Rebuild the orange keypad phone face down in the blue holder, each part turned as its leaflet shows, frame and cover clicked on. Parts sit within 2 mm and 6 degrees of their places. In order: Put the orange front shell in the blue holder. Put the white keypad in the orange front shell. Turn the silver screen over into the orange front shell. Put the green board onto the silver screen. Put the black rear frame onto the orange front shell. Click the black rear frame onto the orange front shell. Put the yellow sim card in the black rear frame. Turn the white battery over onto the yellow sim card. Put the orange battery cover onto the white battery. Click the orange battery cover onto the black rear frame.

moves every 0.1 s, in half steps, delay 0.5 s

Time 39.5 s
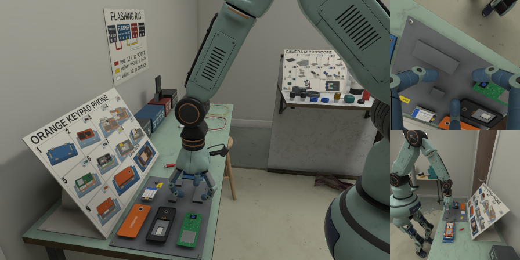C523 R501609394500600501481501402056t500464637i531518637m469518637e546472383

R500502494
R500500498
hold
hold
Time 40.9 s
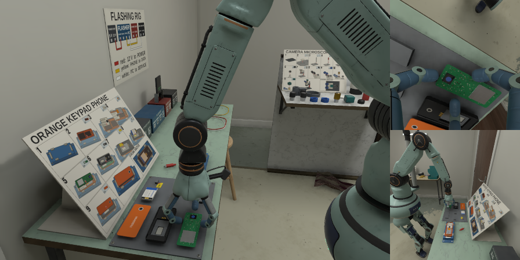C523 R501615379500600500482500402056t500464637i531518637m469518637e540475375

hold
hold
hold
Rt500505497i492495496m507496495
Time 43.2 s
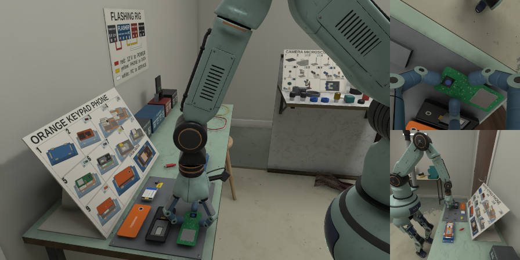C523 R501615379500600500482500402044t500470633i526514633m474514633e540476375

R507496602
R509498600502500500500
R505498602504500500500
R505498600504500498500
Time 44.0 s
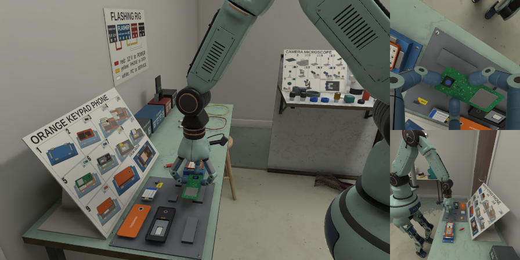C523 R503606410500600501482501402044t500470633i526514633m474514633e548472388

R505500588504500500500
R506502576504500498500
R504506562504500498500
R503510540
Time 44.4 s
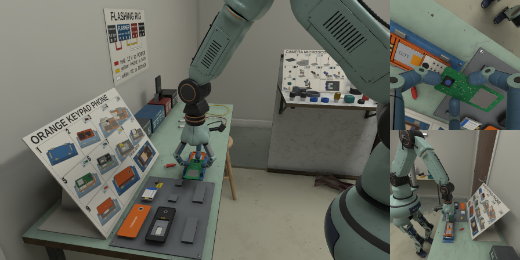C523 R504605432501600503482503402044t500470633i526514633m474514633e549475397

R501514520
R500510510
R500506504
hold
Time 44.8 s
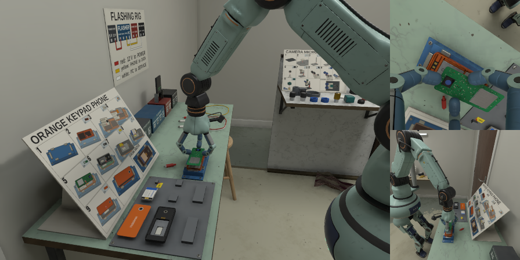C523 R505605450502600505483505402044t500470633i526514633m474514633e549480406

hold
R500508498502500502500
R500516496504500502500
R500516496
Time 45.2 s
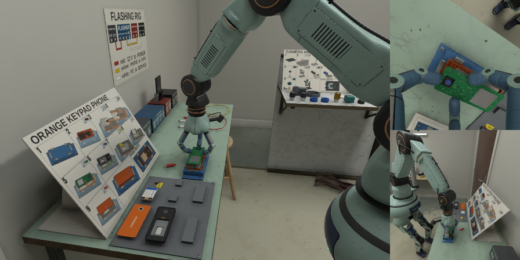C523 R505608455502600506483506402044t500470633i526514633m474514633e548483410

R498510498502498500500
R500506500
R500504500
hold
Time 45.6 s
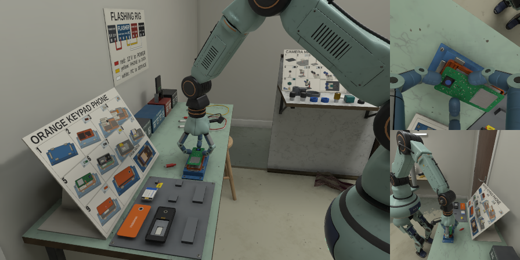C523 R505609455501600507482507402044t500470633i526514633m474514633e548483410

hold
hold
Ri497499499m502500499
Rt500499501i500501501m500501501
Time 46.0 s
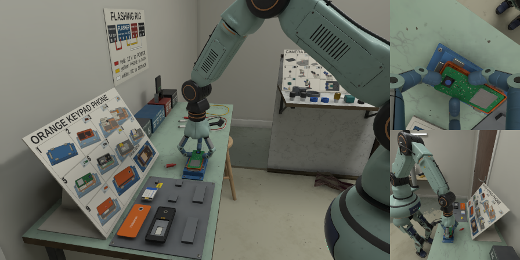C523 R505611454501600508483508402044t500470633i526514633m474514633e547484410

Rt500497503i503502503m497503503
Rt500496502i504503503m496503503
Ri505503503m496503503
R500502500t500499500
R500496500498500500500i504503502m497502502
R502486500492500500500m496502502
R502476502490500502500m498501501
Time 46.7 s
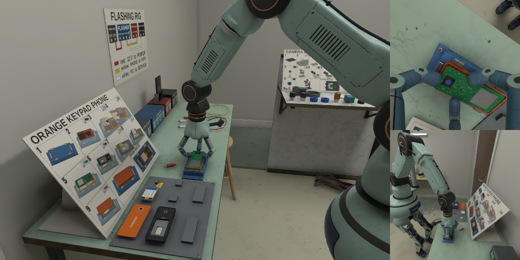C523 R505611454501600508483508402046t500469634i527515634m473515634e547484410

R500474502490500502500t500499501i500499500m500500499
R500482502492500500500i499499499
R500490500
hold
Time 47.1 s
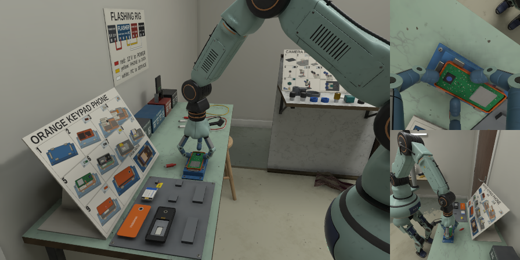C523 R505611454501600508483508402052t500466635i530517636m471517636e548484410

hold
hold
R493500480500514500500t500498503i505503507m495503507
R485500458500526500500t500489511i510506511m490506511
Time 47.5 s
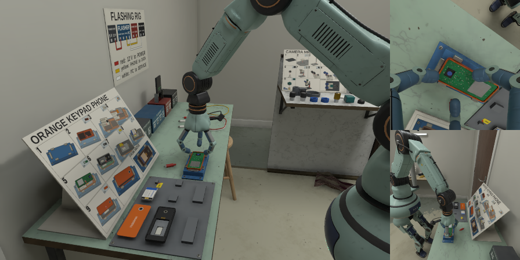C523 R505606455500600501483501401055t500466636i531518637m469518636e549483410

R478500437500534500500
R472498423500540500500t500492506
R469498411500546500500
R467500401500550500500
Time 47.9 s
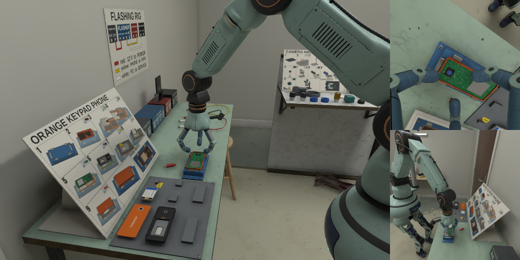C523 R505605454500600500482500402054t500465636i531518636m469518636e550483410

R465500397500552500500
R465500397498556500500t500499500
R463498397498558502500
R465498399498558502500
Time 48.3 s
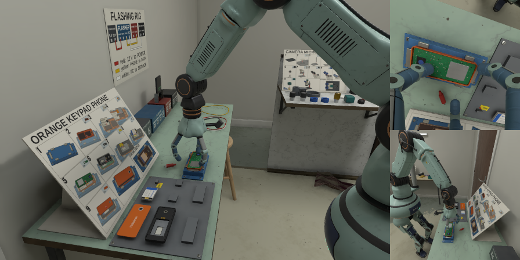C523 R500605439500600500456501410077t500454647i541524647m459524647e548480404

R465498399500556500500
R465500399500556500500
R465502403498554500500
R469502409498552500500
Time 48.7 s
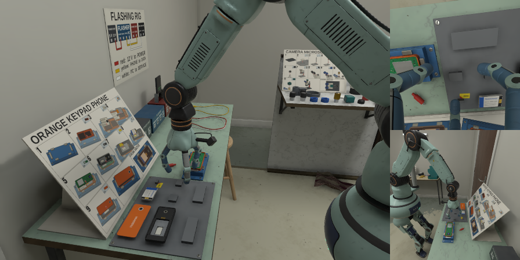C523 R493605417500600500424501435078t500453646i541524647m459524647e544477393

R473502421498548502500
R478506435498544502500
R483508455500536500500
R489508470500530500500
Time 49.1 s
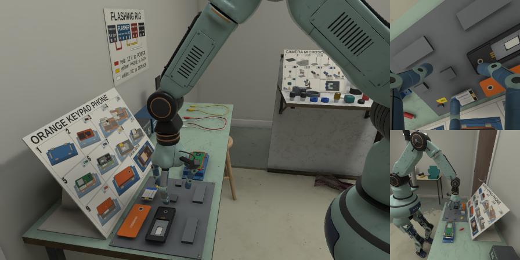C523 R485605395500600501404501473078t500453646i541524647m459524647e541477383

R495506482498518500500
hold
R500500500
hold
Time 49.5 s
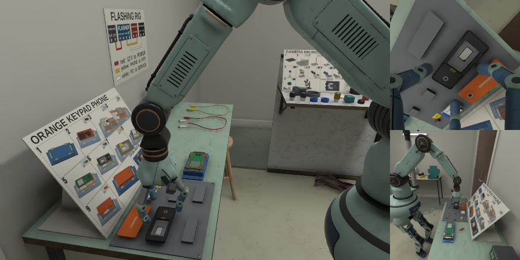C523 R480606379500600500400500507078t500453646i541524647m459524647e537478374

hold
R498516500
R496530502500498502500
R498532502
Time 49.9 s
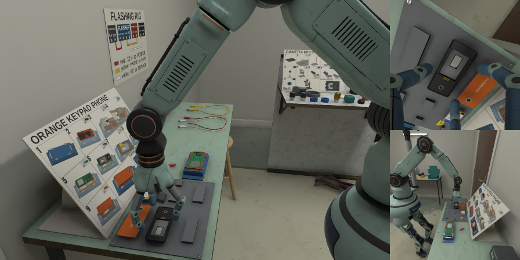C523 R478607375500600500402500518078t500453646i541524647m459524647e536480372

R500524500
R500514500
R498508500
hold
R500500500
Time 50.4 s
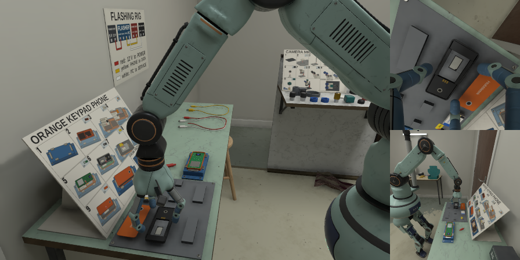C523 R478610376500600500402500517078t500453646i541524647m459524647e534481373

hold
hold
Rt500505498i495497497m505497497
Rt500511492i490494490m510494490
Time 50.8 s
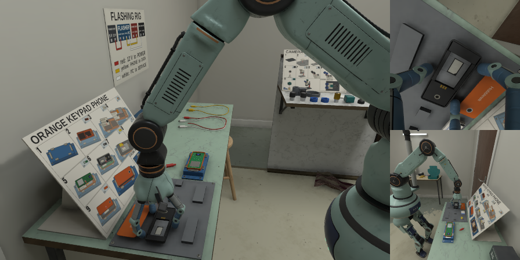C523 R478614376500600500401500517078t500453646i541524647m459524647e532484373

Rt500508496i497498500m502498500
Rt500502500i498499501m502499501
Rt500501503i500499504m500498504
Ri499498501m502498501
Ri499498500m501498500
hold
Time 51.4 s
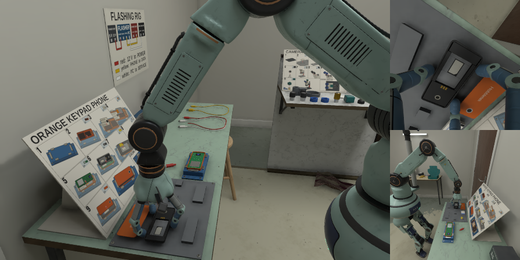C523 R478614376499600500401500517068t500458644i536521643m464521643e532484373

hold
hold
hold
R500488500
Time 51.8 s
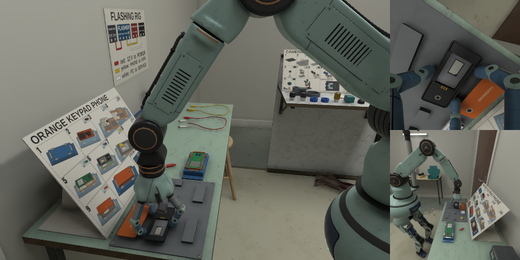C523 R478614376499600500401500517067t500457645i535521645m465521645e532484373

R502472502
R506460512
R509456530
R518466557500500498500
R525482579
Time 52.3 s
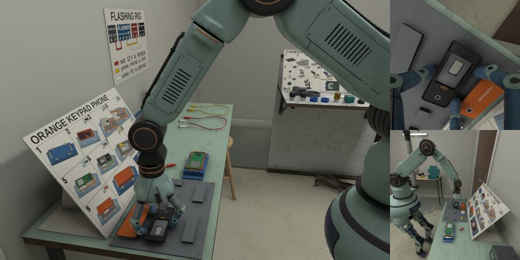C523 R478614376499600500401500517066t500457645i535521645m465521645e532484373

R529492591
R531496595
R531498595
R531498595
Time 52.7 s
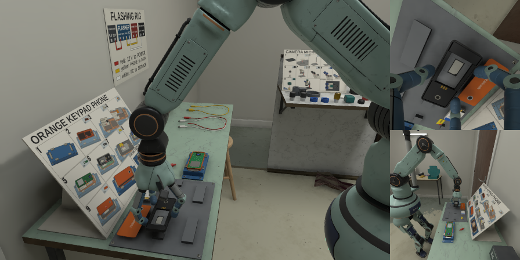C523 R479606379499600500401499517066t500457645i535521645m465521645e537479374

R531498597
R531498595
R533498597
R531498597
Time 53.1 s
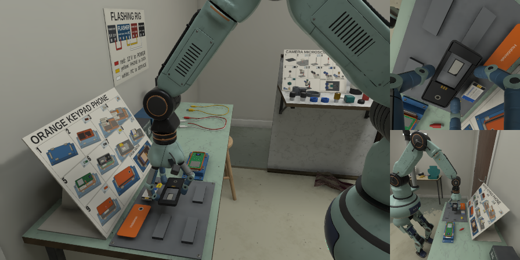C523 R485603398500600499401500517066t500457645i535521645m465521645e541476383

R529500591
R527500583502502500500
R524502571
R518504557
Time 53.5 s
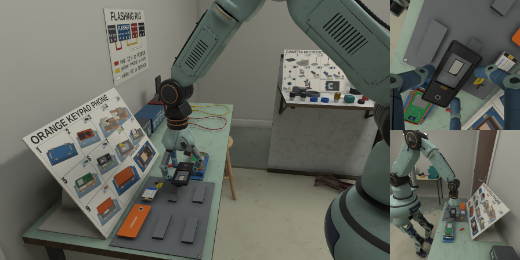C523 R492603418500600499401500517066t500457645i535521645m465521645e544477393

R513510536
R507514520
R504512510
R500504504
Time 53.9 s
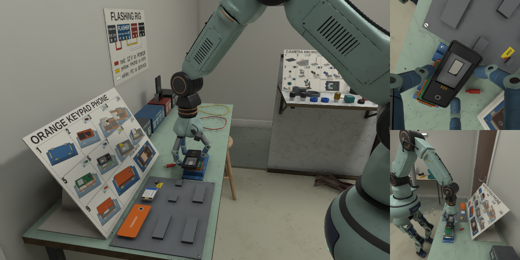C523 R498603438500600499402500517066t500457645i535521645m465521645e547479402

hold
hold
R500508498
R500516498500500502500
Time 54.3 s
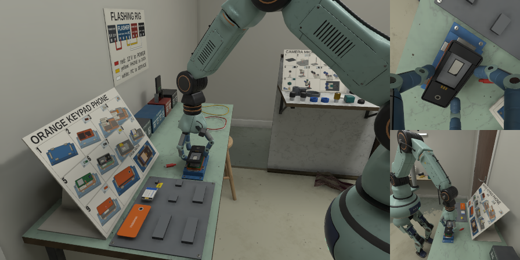C523 R501605447500600500402500518066t500457645i535521645m465521645e548481407

R500516500
R500512500498500502500
R500508500
R500504500
hold
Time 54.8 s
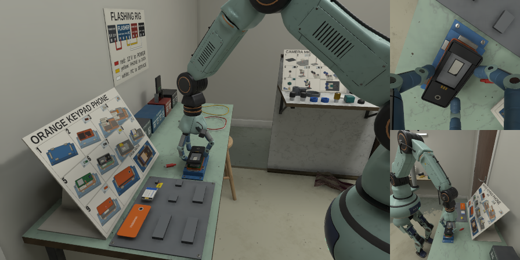C523 R501606448500600500402500518066t500457645i535521645m465521645e548482407

hold
R500500500t500501500i500499500m500499500
Rt500501500i501500500m501500500
Rt500498502i502501502m498501502
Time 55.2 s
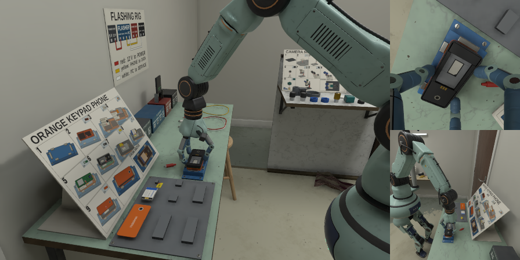C523 R501609448499600499402499518066t500457645i534521645m466521645e547484408

Rt500496502i504502502m496502502
Rt500497501
Rt500498500m497501500
Ri502501500m498501500
Ri502501500m498501500
R500492500
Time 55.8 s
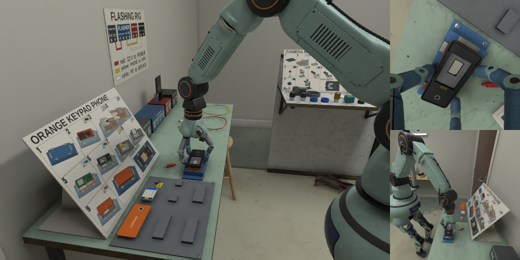C523 R501609448498600499402499518071t500455647i536522646m464522646e547484408

R500478500i502500500
R510472496502500498500m499500500
R528478491
R536488487
R534496489500500498500
R522500493
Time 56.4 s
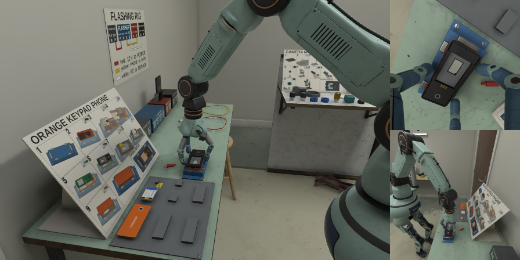C523 R501608448498600499402499518076t500453647i539524647m461523647e547483408

R512502496
hold
hold
hold
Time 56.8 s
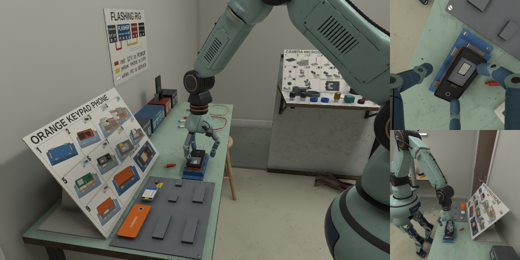C523 R507604446499600500402499518077t500453647i540523647m460523647e551478406

R500508498
R500514498
R500516500
R500512500
R500510500
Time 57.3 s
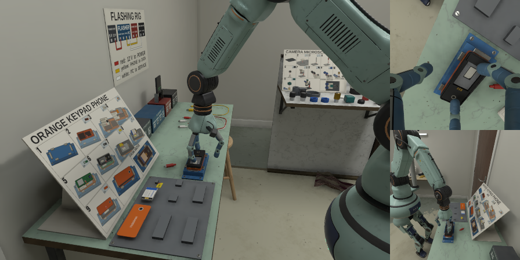C523 R509604445500600500402500518077t500453647i540523647m460523647e552477405

R502514500
R502516500i500501500m499501500
R502518500
R502518498
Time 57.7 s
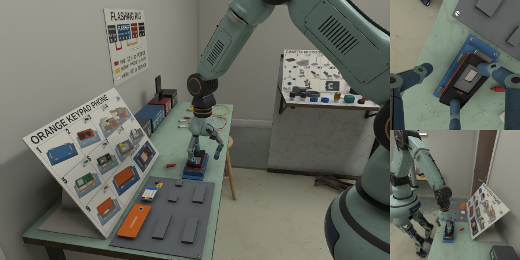C523 R509606445500600500402500517077t500453647i540523647m460523647e551478406

hold
R502512500i500501502m499501502
R500506500
R500500500i500501502m498501502
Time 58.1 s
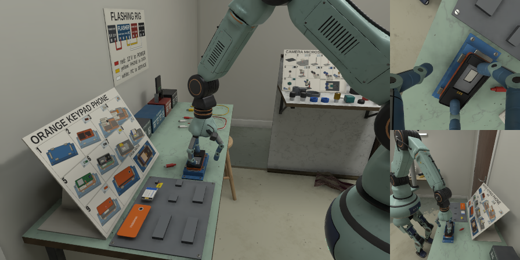C523 R509607445499600501402499517077t500453647i541523646m460523646e551478406

R500492500
R500482500
R500476500m500500499
R500478500i500500499m501500499
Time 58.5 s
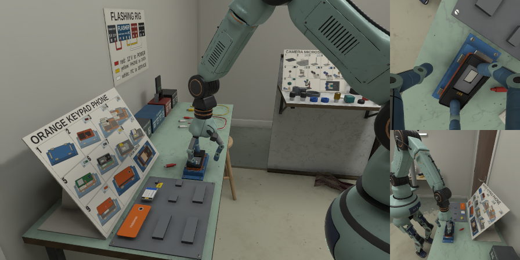C523 R509607445498600501402498518078t500453647i541523646m460523646e551478406

R500484500i500499499
R500490500
R500494500
hold
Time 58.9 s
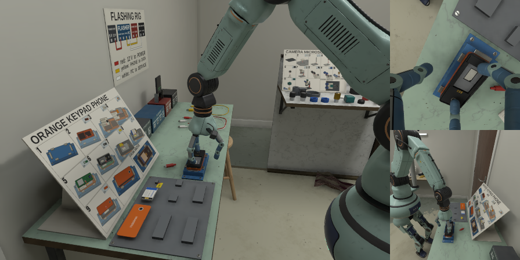C523 R509605445500600500402500517079t500453647i541524647m458524647e552477406

hold
hold
R500512500
R500522500
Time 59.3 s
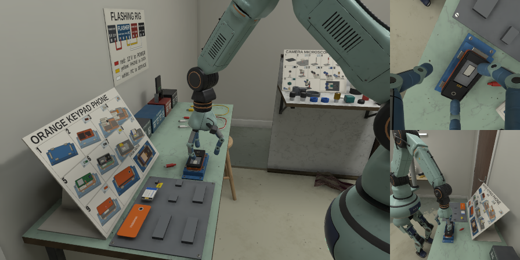C523 R509601445500600500402500518078t500453647i541523647m459524647e553475404

R500524500
R500522500
R502520500
R500516500
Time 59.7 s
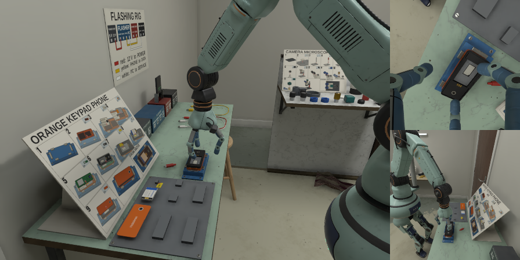C523 R509601445500600500402500518078t500453647i541523647m459524647e553475404

R500514500
R500518500
R502522498i499501501m500500501
R502526498i499502501
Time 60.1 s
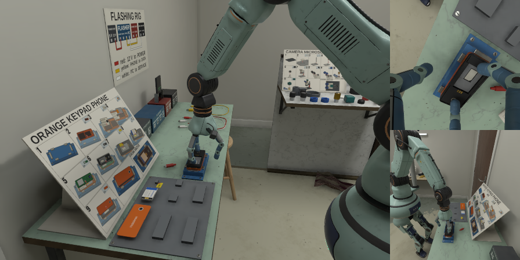C523 R509606445500600500402500517078t500453647i541523647m459524647e551478406

hold
Ri499503502m501501502
R502516500
R502508500m501502502
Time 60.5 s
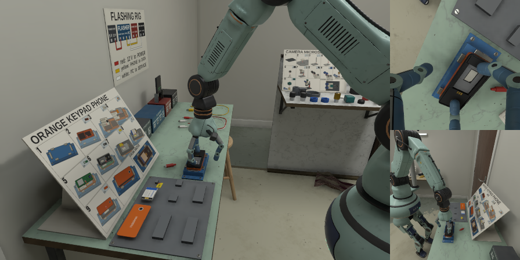C523 R509607445499600501402499517078t500453647i541522646m459523645e551478406

R502500500
R500490500i500503502
R500480500i500502501
R500474498i500499500m500499500
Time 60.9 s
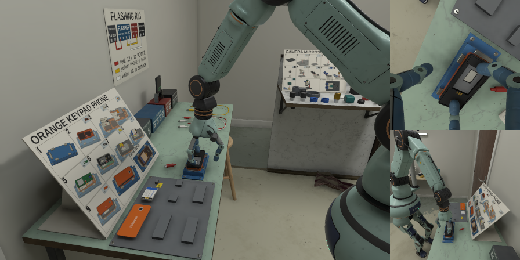C523 R509607445498600501402498517078t500453647i541522645m459523646e551478406

R500478500i500498499
R500484500m500499499
R500490500
R500494500
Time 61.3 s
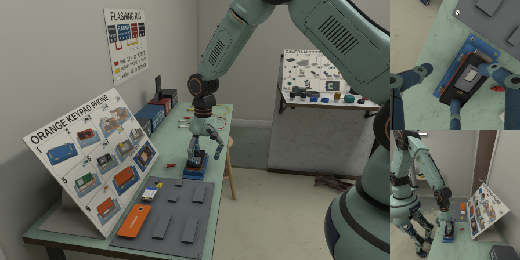C523 R509605445500600500402499517079t500453647i541525648m459525647e551478406

hold
hold
hold
R488504492500486500500t500509494i490494489m510494489
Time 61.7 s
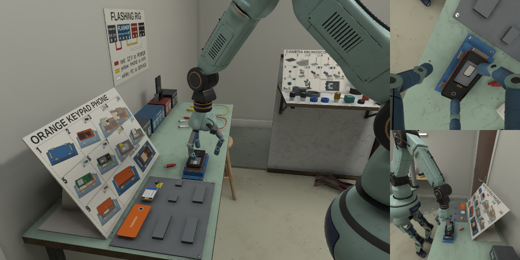C523 R509601445500600500402500518078t500453647i541524647m460524647e553475405

R477508483500470500500t500512489
R469510477500458500500t500512489i489493488m512493488
R461512473500452500500t500511491i490494493m510494494
R453514468500446500500i490494497m510494497
R447518462500442500500t500505498i491495499m508495499
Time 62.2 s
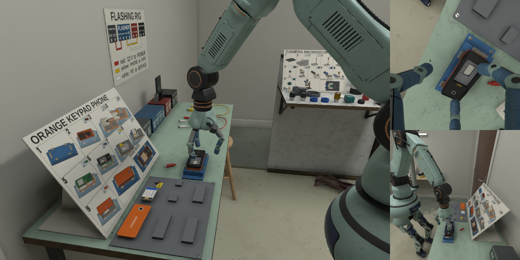C523 R509601445500600500402500518078t500453647i541524647m460524646e553475404

R443518460500438500500t500503500i495497500
R439518458498436500500t500504500i496498500m503498500
R441518458498436500500t500506500
R445518462500436502500t500503499i498499499m502499499
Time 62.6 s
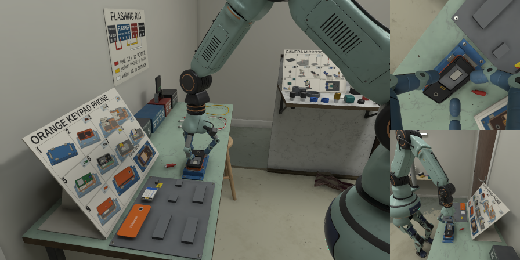C523 R503602440500600500401500489047t500468635i527515634m473515634e550477403

R451518466500438502500t500505497i494497496m506497496
R457516471500442500500t500501499i498499499m502499499
R465516475500444500500t500503498i495497497m505497497
R471514479500448502500t500500502i503502502m497502502
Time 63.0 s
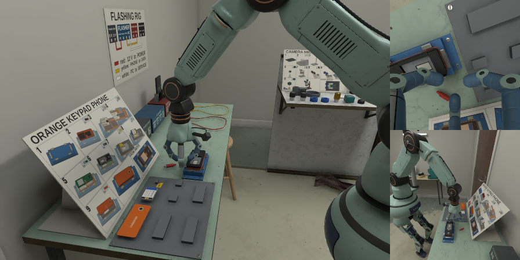C523 R490606432501600500416500445030t500474633i519511633m481511633e542482399

R478512485500456502500
R486508490500464500500
R494506494500480500500
R496502498
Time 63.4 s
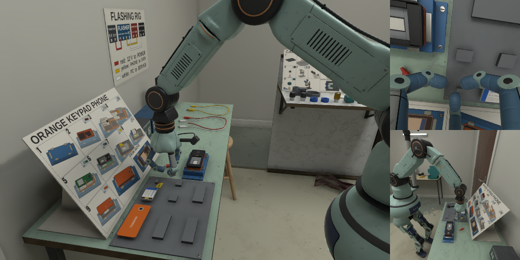C523 R480610424501600500450500413021t500479631i515509631m485509630e536488396

hold
hold
hold
R500514500
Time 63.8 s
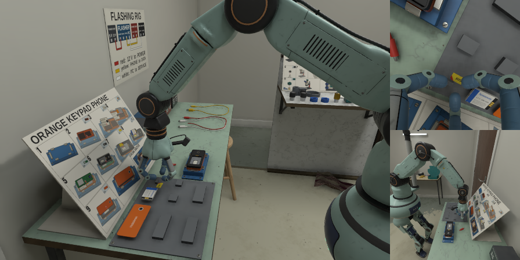C523 R475613421501600500483500402024t500479633i517510632m483510632e533491395

R500526500
R500528500
R500520500
R500512500
R500506500
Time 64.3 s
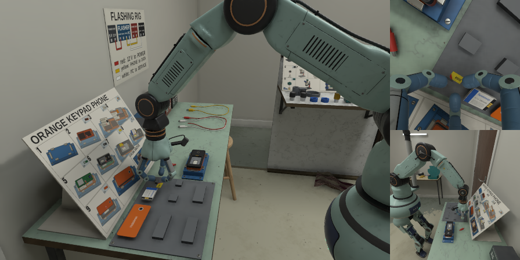C523 R474613420500600500485500401025t500479633i517510633m482510632e533492395

hold
hold
Rt500506500i496497500m504498500
hold
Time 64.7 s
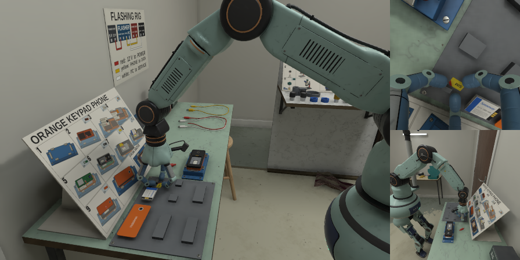C523 R474618420500600500485500401025t500479633i517510633m482510632e531495395

Ri496497500m504497500
Rt500500499i499499499m501499499
Rt500502498i497499498m502498498
hold
Rt500502499m503499499
